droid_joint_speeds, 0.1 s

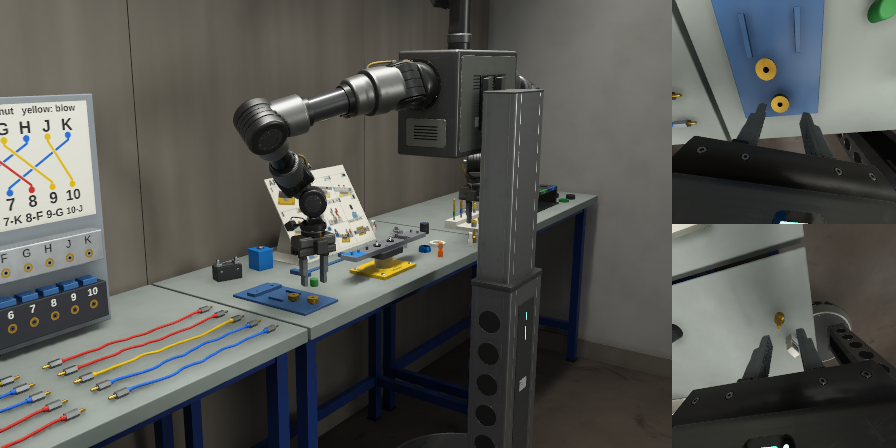R joints 65 82 -122 127 -40 -33 30, 209 -457 82, 0 1 -100, -100 1 0, 35. L joints 68 66 -124 128 -47 -37 -59, 249 391 72, 0 0 -100, -32 -95 0, 47. Torso joints 933. Base. Camera -867 1745 613, 59 -77 -22, -79 -61 -1

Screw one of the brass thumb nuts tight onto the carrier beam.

[-0.01, 0.01, 0.00, 0.01, 0.01, -0.01, -0.01, 0.68, -0.12, 0.02, 0.00, -0.12, 0.17, 0.01, -0.20, 0.57, 0.001, 0.000, 0.000, 0.00]
